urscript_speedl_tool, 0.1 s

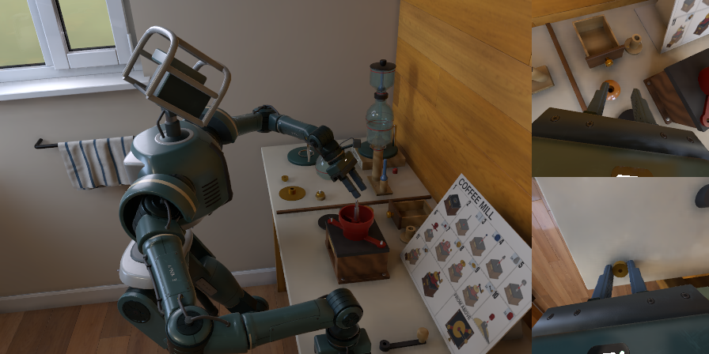R 110 917 696, 0 100 0, 99 0 14, 26. L 248 820 1310, 54 77 -33, -52 -1 -86, 40. Base. Camera 933, -3 50 87, 100 6 0

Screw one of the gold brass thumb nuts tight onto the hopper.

speedl(in_tool([0.008, 0.005, -0.118, 0.00, 0.00, 0.00]), a=5) # right
rq_move(215) # right
speedl(in_tool([0.000, 0.000, 0.000, 0.00, 0.00, 0.00]), a=5) # left
rq_move(162) # left
set_base([0.000, 0.000, 0.00])
